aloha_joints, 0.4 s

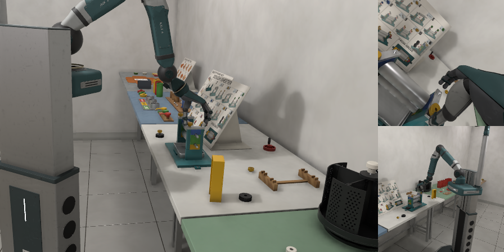R joints 52 42 126 -30 0, 380 -381 1027, 6 -8 -100, 62 -78 10, 72, tips 4 -1 123, 21 87 126, 4 86 125. Torso joints 849. Base. Camera -942 -893 1389, 89 37 -26, 39 -92 6
[0.902, 0.725, 2.203, -0.531, -0.003, 0.75, 0.004, -0.001, 0.123, 0.021, 0.087, 0.126, 0.004, 0.086, 0.125, 0.849, 0.000, 0.000, 0.000]

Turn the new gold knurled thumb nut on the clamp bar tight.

[0.927, 0.753, 2.118, -0.482, -0.002, 0.70, 0.020, 0.005, 0.124, 0.022, 0.086, 0.125, 0.004, 0.086, 0.125, 0.849, 0.000, 0.000, 0.003]
